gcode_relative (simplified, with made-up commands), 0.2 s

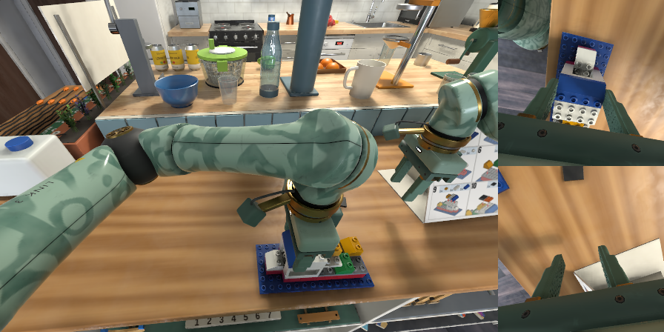R 581 -287 90, -1 1 -100, 100 8 0, 48. L 392 -37 97, 0 1 -100, 97 23 0, 62. Base. Head 10 42. Camera 215 14 435, 73 13 -67, 17 -98 0

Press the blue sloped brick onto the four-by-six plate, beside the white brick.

T2 G91 G1 X0.0 Y-0.3 Z0.0 A0.0 B0.0 C0.0 S52.7
